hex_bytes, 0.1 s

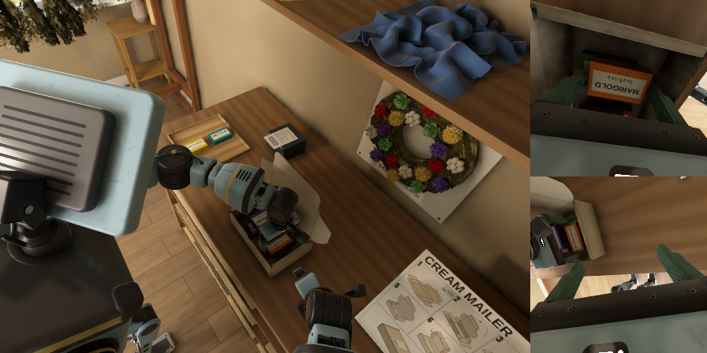R 131 775 254, 2 89 45, 52 37 -77, 110. L 61 896 458, -1 100 1, -83 0 -56, 97. Base. Camera 946, 2 78 62, 100 -3 0

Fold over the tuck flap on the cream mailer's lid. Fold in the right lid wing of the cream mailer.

8008008008008008000077FE8007CE8008008001E1800800800
